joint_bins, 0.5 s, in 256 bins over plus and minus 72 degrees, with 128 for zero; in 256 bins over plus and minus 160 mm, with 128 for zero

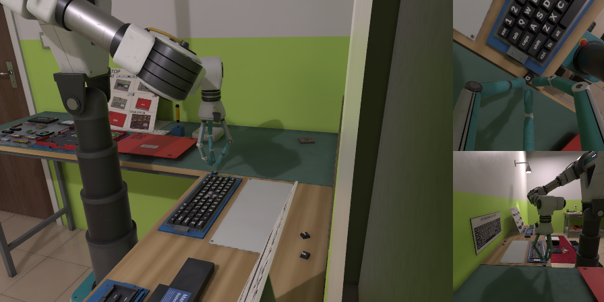R joints 63 7 -106 112 57 -84 -67, 328 141 43, 0 0 -100, -100 4 0, 12, tips 0 -12 200, 11 6 199, -10 6 200. Torso joints 486. Base. Camera 628 -825 474, -24 90 -37, 97 25 -3

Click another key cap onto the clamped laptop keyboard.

126 128 126 125 126 131 127 2 128 133 128 125 127 128 133 126 128 128 128 128 128
